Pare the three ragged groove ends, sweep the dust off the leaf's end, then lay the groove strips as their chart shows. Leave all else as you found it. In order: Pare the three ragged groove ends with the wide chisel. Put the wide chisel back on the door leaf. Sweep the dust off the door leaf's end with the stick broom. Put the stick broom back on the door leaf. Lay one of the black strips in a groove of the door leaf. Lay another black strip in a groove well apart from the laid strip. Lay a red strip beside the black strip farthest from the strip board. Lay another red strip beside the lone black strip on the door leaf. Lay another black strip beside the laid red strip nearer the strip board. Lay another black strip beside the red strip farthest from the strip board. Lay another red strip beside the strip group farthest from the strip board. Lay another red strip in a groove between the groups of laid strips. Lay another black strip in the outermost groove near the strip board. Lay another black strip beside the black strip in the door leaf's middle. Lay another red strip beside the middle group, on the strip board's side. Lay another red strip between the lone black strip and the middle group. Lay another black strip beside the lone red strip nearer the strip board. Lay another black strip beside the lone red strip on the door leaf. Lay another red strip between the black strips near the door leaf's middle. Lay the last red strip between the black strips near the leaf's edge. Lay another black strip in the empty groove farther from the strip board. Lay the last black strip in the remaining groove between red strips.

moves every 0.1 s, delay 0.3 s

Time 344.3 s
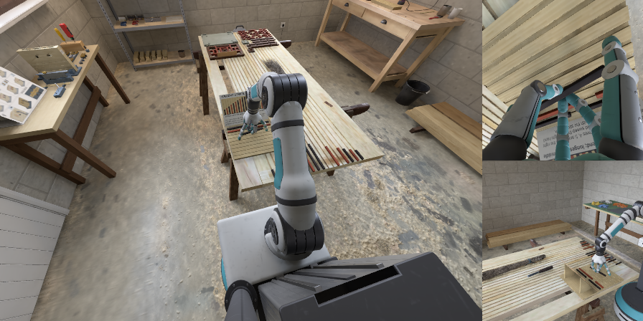C557 R519684426501600500460500592011t500486646i593469644m508511645r493511646l410471645e528565341 E485556

R549502483501482499500m499493497
R549502483501482499500
R548502482501482498500
R548501483501482498500
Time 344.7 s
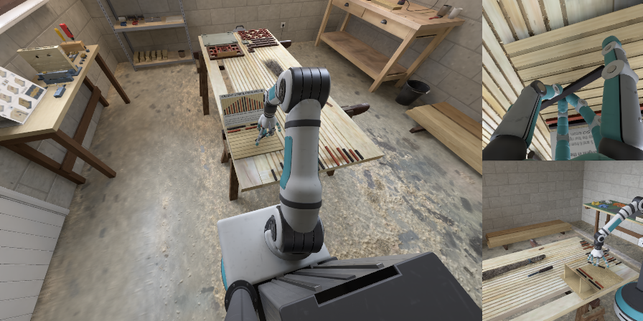C557 R540683418501600502438499579011t500486646i593469644m508511645r493511646l411471645e538559336 E485556

R548502483501482499500
R549502483501482499500
R549501482501482498500
R548502482501482498500
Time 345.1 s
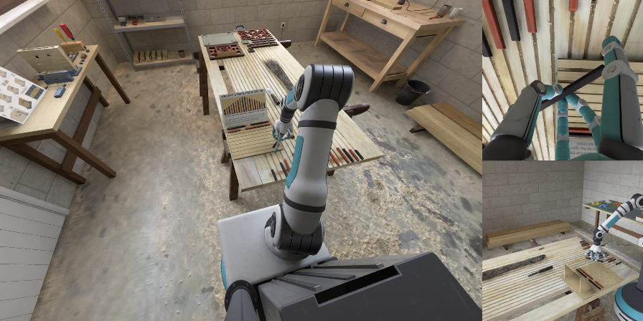C557 R561685411502600504419499559011t500486646i593469644m509511645r493511646l411471645e547556332 E485556

R548502483500482498500
R548502483500482499500m499492497r500492497
R548502483501482499500
R549501483501481498500
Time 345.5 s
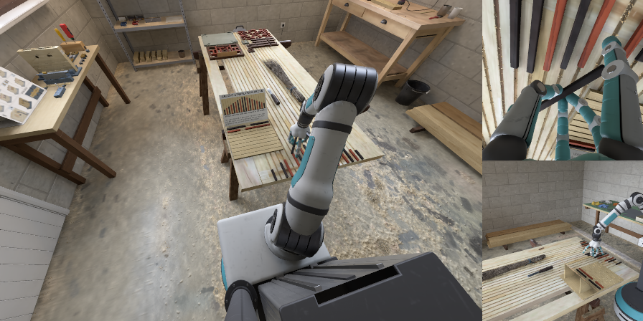C557 R580686405502600506407500538011t500486646i593469644m509511645r493511646l411471645e556555329 E485556

R549501483501481498500
R548502482501482499500
R546503483501483499500
R538505486501486498500
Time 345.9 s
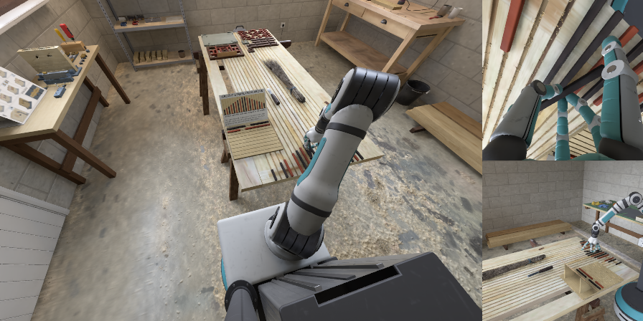C557 R604687396502600507400501507011t500486646i593469644m509510646r492510646l411471645e566556326 E485556

R528507489501489498500
R516507493500493499500
R506506497
hold
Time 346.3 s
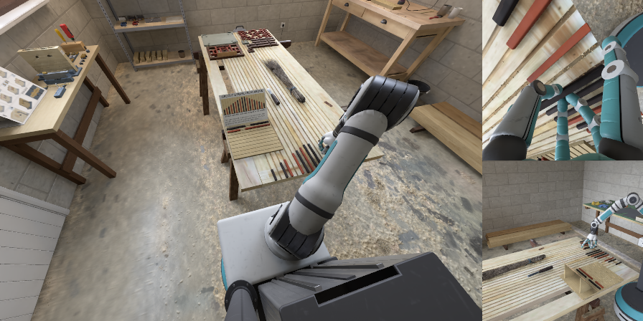C557 R623689390501600509402503482011t500486646i593469644m509510646r492510646l411471645e575559323 E485556

R500500499
Rm500492496r500493497
hold
hold
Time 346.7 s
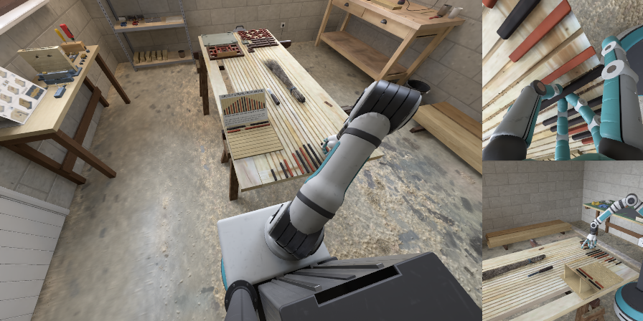C557 R627692388501600509403503476011t500486646i593469644m509510646r492510646l411471645e578562323 E485556

hold
R498498499
R497498499
hold
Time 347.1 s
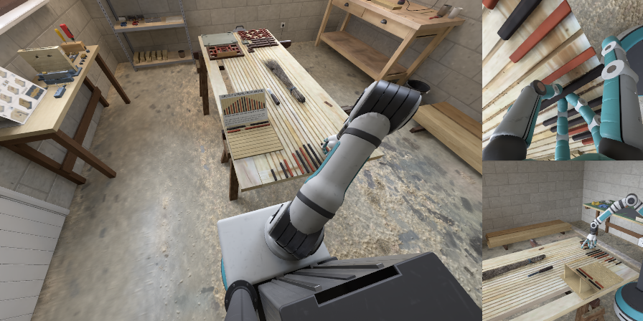C557 R628692388501600509403503476011t500486646i593469644m509510645r492510646l411471645e578562323 E485556

hold
hold
R499501499
R499503500
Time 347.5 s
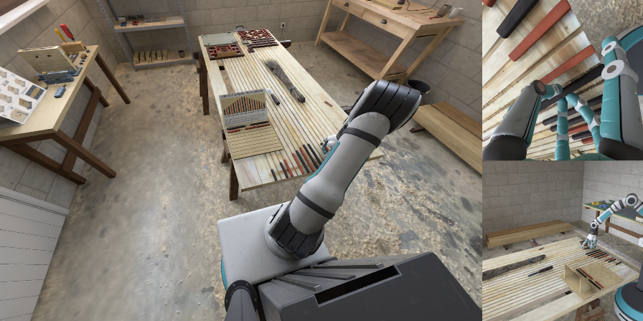C557 R627692388501600509403503476011t500486646i593469644m509510645r492510646l411471645e578561323 E485556

R499504500
R499504499
R501503499
R503502500r499493497
R501502499499500500500
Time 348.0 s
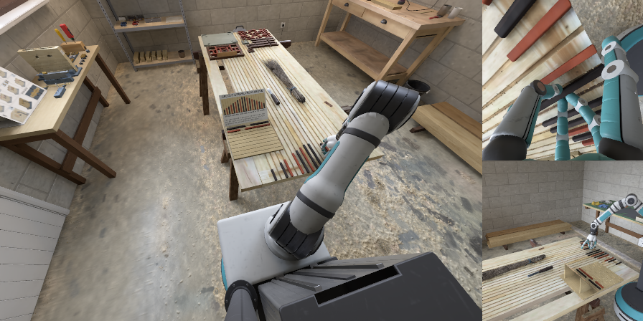C557 R627693388501600509403503476011t500486646i593469644m509510645r492510646l411471645e578562324 E485556

R498502499497500499500
R499502500496500498500
R501501500496500499500
R500501499
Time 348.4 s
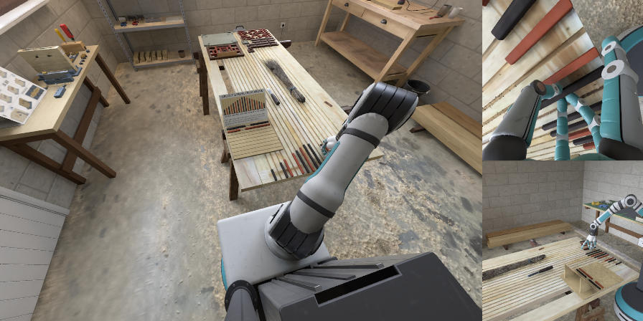C557 R628695388501600508403503476011t500486646i593469644m509510645r492510646l411471645e579564325 E485556

R499500499499500499500t500507496m500494497r499495498
Rt500502499m500498499r500498499
Rt500499500m500501500r500501500
Rr499501500
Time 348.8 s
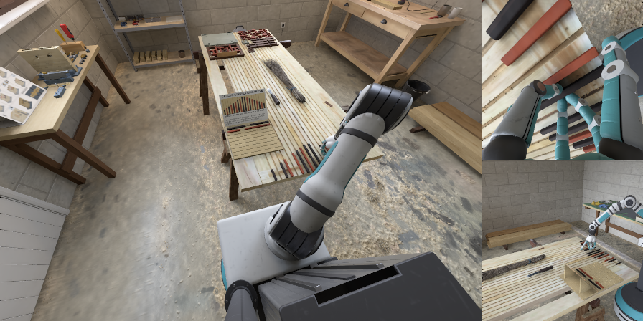C557 R628696388502600503403503476011t500486646i593469644m509510645r492510646l411471645e579565327 E485556

Rm501501500
Rt500499500r498501500
Rt500498500m502501500r498501500
Rm502501500r498502500
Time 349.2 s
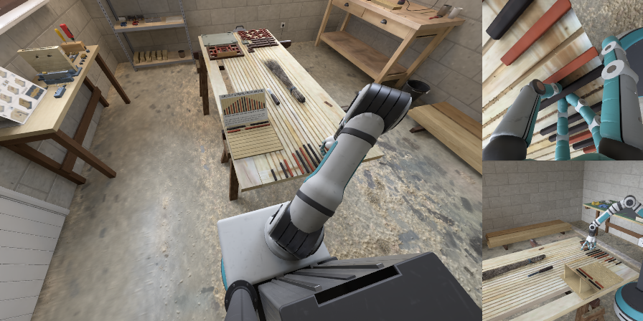C557 R627696388503600502403504476013t500484646i593469644m509511645r492511646l411471645e579565327 E485556

Rt500498500m502501500
R499498499t500498500
R499497499t500497500r499500500
Rm499500500r500499500
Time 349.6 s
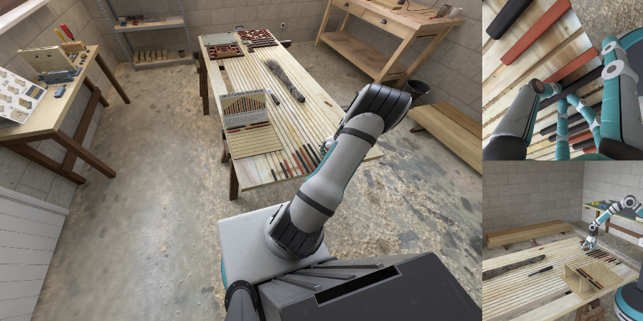C557 R627696388503600502403504476016t500484646i593469644m510512645r491512645l411471645e579565327 E485556

Rt500500501
hold
hold
Rt500501500
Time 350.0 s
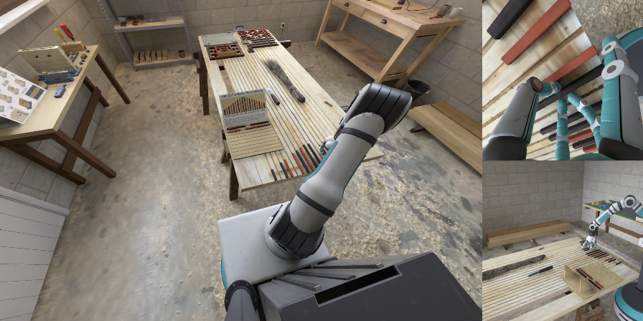C557 R627696388503600502403504476019t500481646i593469644m511513645r490513646l411471645e579565327 E485556

hold
R499498499
R499497499i504499498r499501501l496499498
R499494499t500499500i511497493m500501501r499502501l487496493
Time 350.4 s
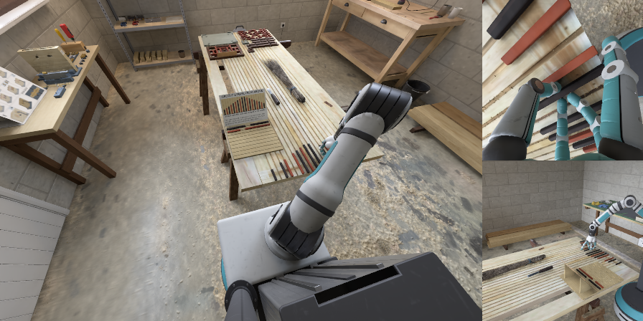C557 R627696388503600502403504476018t500482647i593469644m510513645r490513646l411471645e579565327 E485556

R500490499i514496490m501502501l485495490
R498486500i511496491m500501501l485495490
R494483502500502501500i508497494l488496491
R487483506500506501500i506498495l492497493
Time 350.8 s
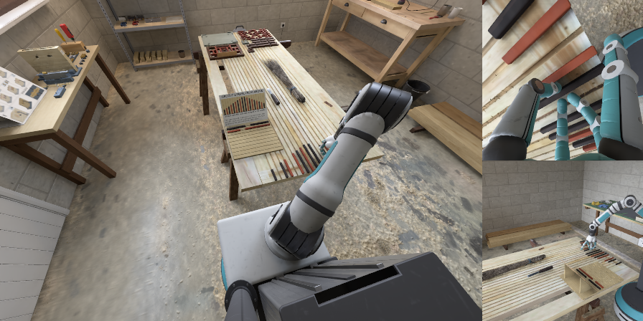C557 R627695388503600502403504476018t500483646i598468641m510513646r489513646l406470643e578564326 E485556

R478488511500511500500l496498496
R469492515500515500500i502500498
R464495518500517501500
R463496519500518501500
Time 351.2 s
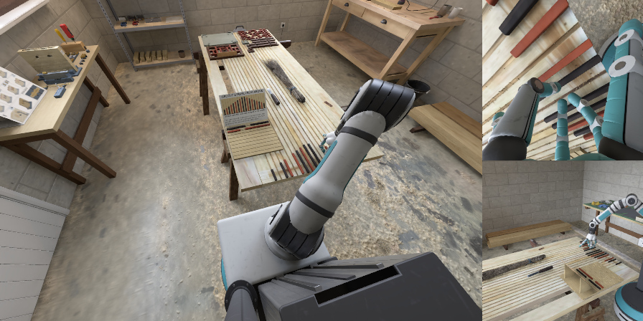C557 R624689390503600502402503480020t500482646i611464631m511514647r489514646l390464632e576561325 E485556

R463497520500518500500i503499497
R463497520500518500500
R463497519500518501500
R463496519500518501500
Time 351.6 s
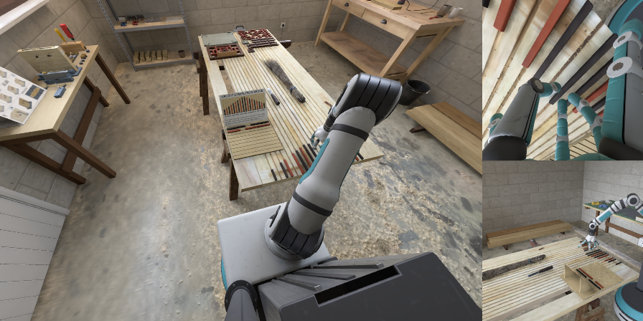C557 R610686398503600502400503505020t500482646i610465632m510514647r489514646l388463630e569560328 E485556

R463497519500518501500
R463497520501518501500
R463497520501518501500
R463497519500518501500
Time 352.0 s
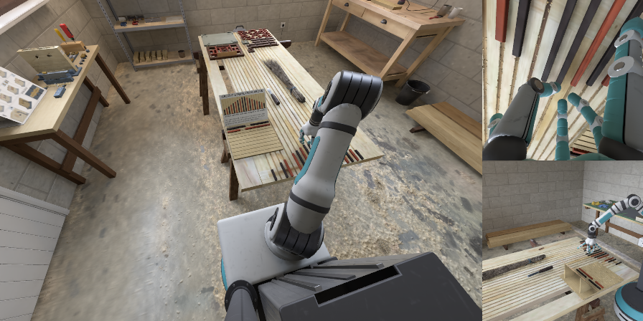C557 R594685407503600500405503532020t500482646i612464631m510514647r489514646l388463630e561560332 E485556

R464497519500518501500
R464497519500518501500
R463497519500518501500
R463497520500518501500
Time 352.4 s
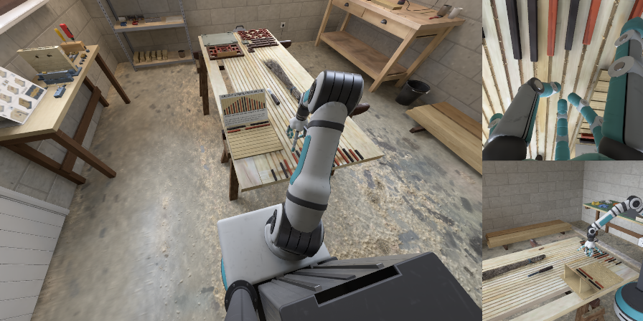C557 R578684416502600500418502557020t500482646i612464630m510514647r489514646l388463630e554562336 E485556

R464496520501518501500
R464497519501518500500
R462498520500517500500
R460500521500515501500
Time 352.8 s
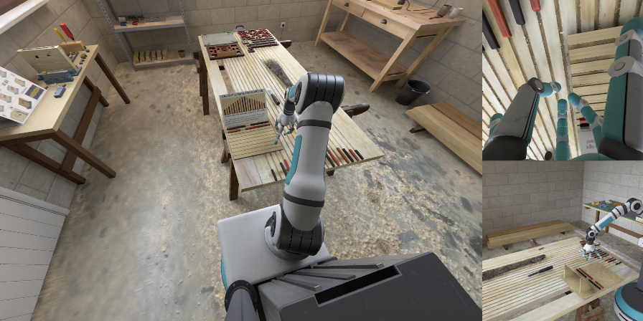C557 R562683425501600500436501577020t500482646i612464630m510514647r489514646l388463630e548565341 E485556

R459503522500514501500
R458505522501512501500
R458506523501510501500
R464505519500508501500
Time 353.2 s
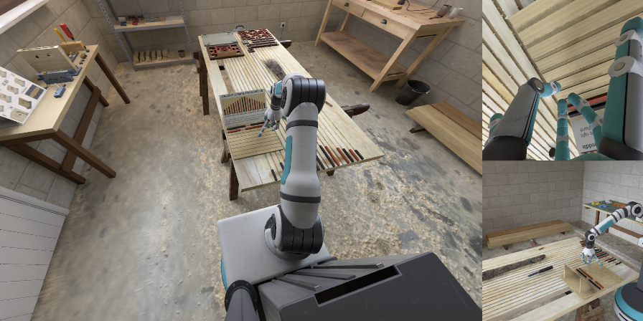C557 R546683434501600499458501591020t500482646i612464630m510514647r489514646l388463630e540571345 E485556

R475504513500505500500
R487502507501503500500
R495500502
hold
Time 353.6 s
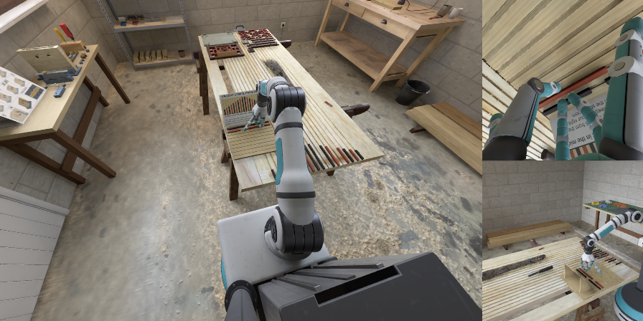C557 R528686444500600499473501596020t500482646i612464630m510514647r489514646l388463630e533581351 E485556

hold
hold
hold
hold
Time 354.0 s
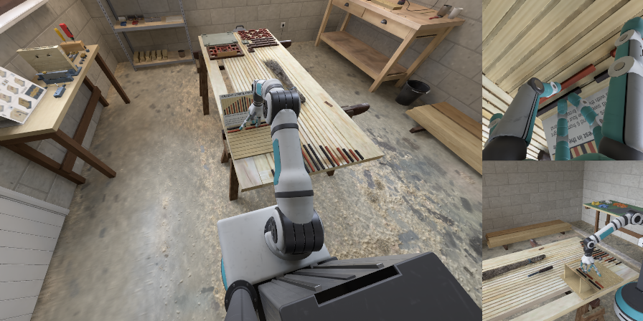C557 R525687446500600500476500597020t500482646i612464630m510514647r489514646l388463630e531584352 E485556

R502499499
hold
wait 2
R503504500
R505508500
